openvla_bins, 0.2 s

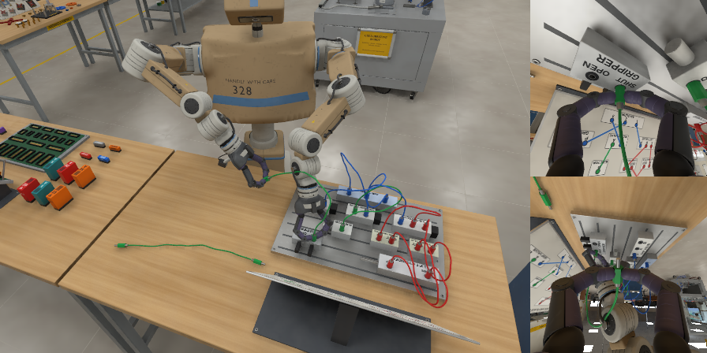R 4 14 999, 63 66 40, 26 -67 70, 6, tips 0 -12 129, 0 11 130. L 148 193 991, 14 95 27, 96 -20 20, 8, tips 0 14 129, 0 -10 129. Base. Camera 871, -4 -73 -68

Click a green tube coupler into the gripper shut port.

128 128 128 128 128 128 0 128 128 128 128 128 128 128 128 129 128 128 128 0 128 128 128 128 128 128 128 128 128
